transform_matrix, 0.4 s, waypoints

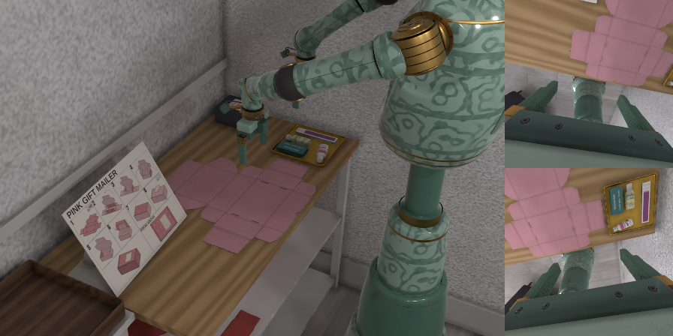R 499 -251 1146, 0 -1 -100, 0 -100 1, 110. L 493 112 1142, -1 -2 -100, -2 -100 2, 110. Base. Camera -323 1626 2276, 39 -72 -57, -88 -48 1
right matrix: 1.000 0.002 0.000 0.499 0.002 -1.000 -0.007 -0.251 0.000 0.007 -1.000 1.146; gripper: 0.110
left matrix: 1.000 -0.016 -0.008 0.493 -0.016 -1.000 -0.021 0.112 -0.007 0.021 -1.000 1.142; gripper: 0.110
base: 0.000 0.000 0.000

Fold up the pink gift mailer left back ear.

right matrix: 1.000 0.000 0.001 0.499 0.000 -1.000 -0.009 -0.251 0.001 0.009 -1.000 1.146
left matrix: 1.000 -0.001 0.005 0.499 -0.001 -1.000 -0.008 0.116 0.005 0.008 -1.000 1.146
base: 0.000 0.001 0.001
